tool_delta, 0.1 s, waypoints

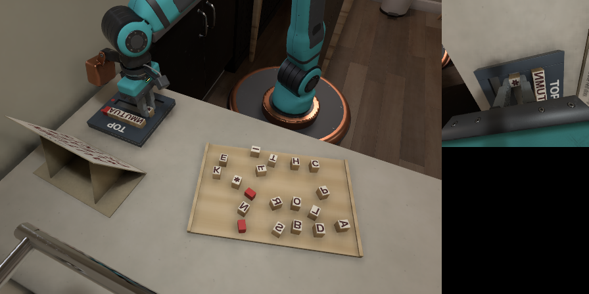R -191 544 553, 0 100 0, -42 0 -91, 21. Camera 1363, 1 79 61, 100 -2 0

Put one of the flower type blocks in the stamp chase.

R502500500500500500480
